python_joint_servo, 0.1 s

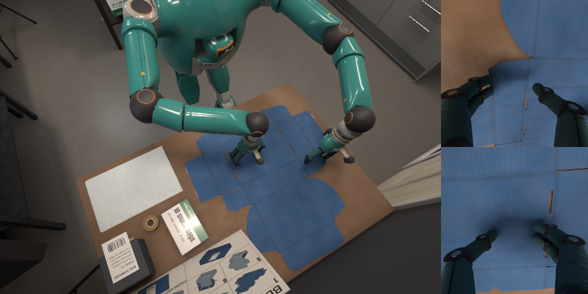R joints 108 43 -81 84 -91 82 -25, 551 -60 20, 2 -1 -100, 0 -100 1, 59, tips 0 -38 146, 12 39 147, -12 38 147. L joints 104 43 -67 52 -88 84 -60, 669 157 49, 3 -16 -99, -1 -99 16, 66, tips 0 39 146, 12 -43 147, -12 -43 147. Torso joints 398. Base. Camera 783 -288 808, -36 18 -92, 42 91 1
right.servo_j([1.883, 0.744, -1.408, 1.469, -1.583, 1.427, -0.431])
right.gripper.move(0.059)
right.move_thumb(0.000, -0.038, 0.146)
right.move_index(0.012, 0.039, 0.147)
right.move_middle(-0.012, 0.038, 0.147)
left.servo_j([1.810, 0.753, -1.177, 0.905, -1.530, 1.468, -1.049])
left.gripper.move(0.066)
left.move_thumb(0.000, 0.039, 0.146)
left.move_index(0.012, -0.043, 0.147)
left.move_middle(-0.012, -0.043, 0.147)
torso.move(0.398)
base.move(0.000, 0.000, 0.000)

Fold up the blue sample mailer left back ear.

right.servo_j([1.857, 0.738, -1.421, 1.464, -1.603, 1.395, -0.435])
right.gripper.move(0.064)
right.move_thumb(0.000, -0.043, 0.147)
right.move_index(0.012, 0.036, 0.147)
right.move_middle(-0.012, 0.039, 0.148)
left.servo_j([1.831, 0.758, -1.167, 0.896, -1.515, 1.489, -1.061])
left.gripper.move(0.054)
left.move_index(0.012, -0.031, 0.146)
left.move_middle(-0.012, -0.031, 0.147)
torso.move(0.397)
